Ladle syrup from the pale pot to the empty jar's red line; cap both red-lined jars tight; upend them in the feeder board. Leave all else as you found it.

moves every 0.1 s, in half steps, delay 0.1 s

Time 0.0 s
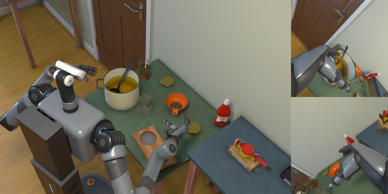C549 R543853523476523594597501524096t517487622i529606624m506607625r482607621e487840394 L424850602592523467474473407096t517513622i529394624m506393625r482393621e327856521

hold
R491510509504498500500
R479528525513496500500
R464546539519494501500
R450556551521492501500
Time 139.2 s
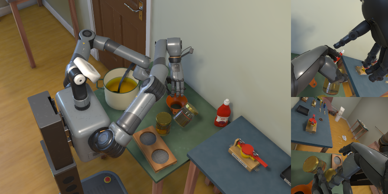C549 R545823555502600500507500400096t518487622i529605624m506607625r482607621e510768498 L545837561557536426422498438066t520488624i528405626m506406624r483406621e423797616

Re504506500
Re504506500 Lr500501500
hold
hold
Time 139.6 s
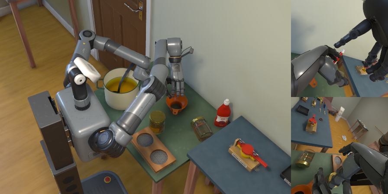C549 R545824555502600500507500400096t517487622i529605624m506607625r482607621e510768498 L546838561557536426422497438074t517498623i528408625m506408624r483407621e423798616

R500500500
hold
Rt500503501i500497501m500497500r500497500
Rt500508502i499492501m500492500r501492500
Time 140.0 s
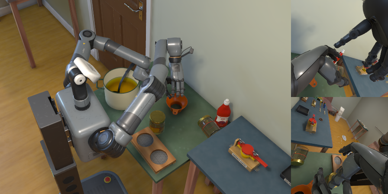C549 R545824555501600500507500400096t517487622i529605624m506607625r482607621e510768498 L546838561557536426422497438074t517499623i528408625m506408624r483407621e423798616

Rt500512501i499489500m500488500r501488500
Rt500508501i499491499m500488500r501489500
Rt500504500m500495500r500496500
Rt500504500i500500499m500497500r500497500
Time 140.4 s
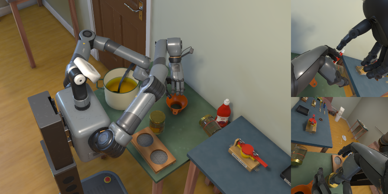C549 R545824555502600500507500400079t517498624i528592626m506595624r483595621e510768498 L546838561557536426422497438074t517499623i528408625m506408624r483407621e423798616

Ri500499500r500498500
Rt500511501i500494501m500496500
Rt500501500i500499500m500499500
Ri500502500
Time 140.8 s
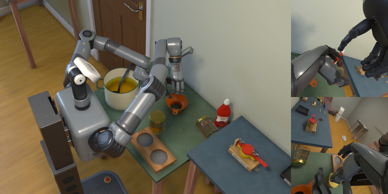C549 R545824555502600500507500400070t517504624i527589625m506591625r483592621e510768498 L546838561557536426422497438074t517499623i528408625m506408624r483407621e423798616

hold
hold
hold
hold
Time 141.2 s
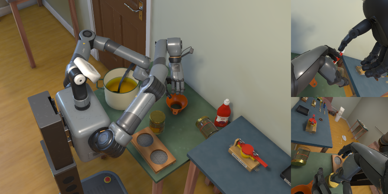C549 R545824555502600500507500400072t517503624i528591625m506591624r483592621e510768498 L546838561557536426422497438074t517499623i528408625m506408624r483407621e423798616

hold
hold
hold
hold
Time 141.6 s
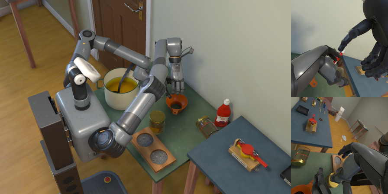C549 R545824555502600500507500400072t517503624i528591625m506591624r483592621e510768498 L546838561557536426422497438074t517499623i528408625m506408624r483407621e423798616

hold
hold
hold
hold
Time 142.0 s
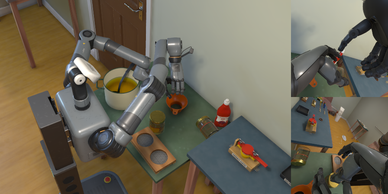C549 R545824555502600500507500400072t517503624i528591625m506591624r483592621e510768498 L546838561557536426422497438074t517499623i528408625m506408624r483407621e423798616

hold
hold
hold
hold
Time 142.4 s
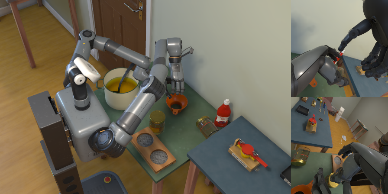C549 R545824555502600500507500400072t517503624i528591625m506591624r483592621e510768498 L546838561557536426422497438074t517499623i528408625m506408624r483407621e423798616

hold
R505498493t500496500i500503500m500503500r500503500 L483502523
R510494486t500491500i501509500m500509500r499508500e502486486 L462506549
R514492479t500486498i501510500m500514500r499512500e500478487 L448504565500498500500
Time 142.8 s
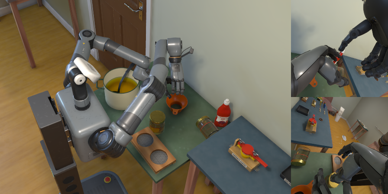C549 R546824555501600500507499400074t517502624i528592625m506592625r483592621e510768498 L544838563557536426422497438074t517499623i528408625m506408624r483407621e421797616

R514492479t500489498i501508499m500512500e499480485 L446500569500494500500
R514492479i501506499r499507500e500482487 L462486561501486502500
R512494485500492500500e494480489 L484474551501478502500
R509496491500454500500e482454478 L510468554503470501500
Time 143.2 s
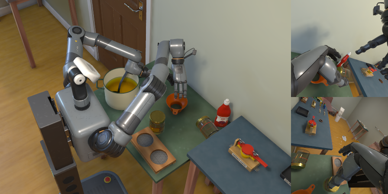C549 R548822550502600500507500400096t517488622i529604624m506606625r482605621e510764495 L534837577561536430425497433074t517499623i528408625m506408624r483407621e408790615

R503498496500414500500e482434457 L524470560503464501500
R499498498497394499500 L529480559501466502500
R497498499497392499500 L529494550501474502500
R498498501498392501500 L519500528502486499500
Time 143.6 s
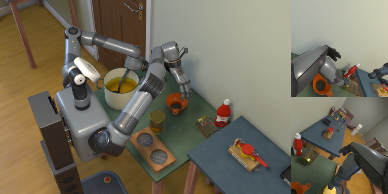C549 R550822549502600500556499417096t517487622i529604624m506607625r482607621e508752486 L538832590576537446443497418074t517499623i528408625m506408624r483407621e406792615

R503502501498396501500 L509502509500494500500
R516518501496428497500
R533536499493462495500 L500498500
R551554498489474492500
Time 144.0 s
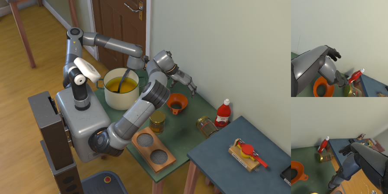C549 R551823549503600499596497473096t517487622i529604624m506607625r482607621e512746470 L540832593579538451449497414074t517499623i528408625m506408624r483407621e408794615

R563566494486472490500
R566572488486470487500
R565576482488470486500e523528506
R563580478488470486500e535540498
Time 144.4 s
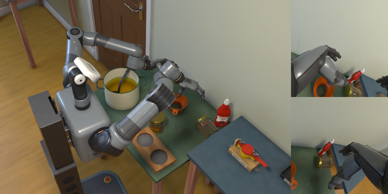C549 R564836547511599490599489495096t517487622i529604624m506607625r482607621e518752471 L540832594579538452449497414074t517499623i528408625m506408624r483407621e408794615

R560584480490470485500e554564483
R558590481492470484500e565584468
R555594480492470484500e564594462
R546596480493470483500e556600464
